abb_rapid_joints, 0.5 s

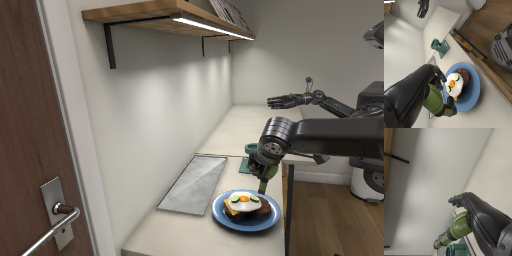R joints 14 51 5 108 -76 43 -112, 508 -258 254, 20 97 15, 95 -15 -29, 96, tips 15 -12 123, 21 106 124, 4 106 125, -13 107 122, -28 104 102. L joints 65 126 -70 125 -45 56 97, 252 424 144, 24 11 -96, -42 91 0, 24, tips 17 -20 106, 16 -74 108, 6 -43 74, -10 -40 66, -21 -40 59. Torso joints 320. Base. Camera -31 987 518, 66 -69 -30, -74 -67 -7
T_ROB_R: MoveAbsJ [13.8,50.9,5.1,108.0,-75.7,43.1,-111.9], vmax, fine, tool0;
T_ROB_R: g_MoveTo 96.0;
T_ROB_R: Set_thumb [14.9,-12.0,123.1];
T_ROB_R: Set_index [21.1,105.6,124.2];
T_ROB_R: Set_middle [3.9,106.3,125.3];
T_ROB_R: Set_ring [-12.6,106.7,121.6];
T_ROB_R: Set_little [-28.1,104.3,102.2];
T_ROB_L: MoveAbsJ [64.9,126.5,-70.2,125.2,-44.9,55.8,97.2], vmax, fine, tool0;
T_ROB_L: g_MoveTo 23.8;
T_ROB_L: Set_thumb [16.6,-19.6,106.4];
T_ROB_L: Set_index [16.4,-73.6,107.7];
T_ROB_L: Set_middle [6.4,-43.2,74.2];
T_ROB_L: Set_ring [-9.6,-39.9,66.0];
T_ROB_L: Set_little [-21.5,-39.6,59.5];
Set_torso [320.0];
Set_base [0.0,0.0,0.0];

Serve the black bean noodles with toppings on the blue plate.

T_ROB_R: MoveAbsJ [13.8,51.0,5.1,108.0,-75.8,43.1,-111.8], vmax, fine, tool0;
T_ROB_L: MoveAbsJ [66.5,129.8,-71.0,122.4,-42.2,60.7,92.6], vmax, fine, tool0;
T_ROB_L: g_MoveTo 24.0;
T_ROB_L: Set_index [16.5,-73.4,107.6];
T_ROB_L: Set_middle [6.4,-43.3,73.8];
T_ROB_L: Set_ring [-9.6,-39.8,65.9];
T_ROB_L: Set_little [-21.3,-39.6,59.5];
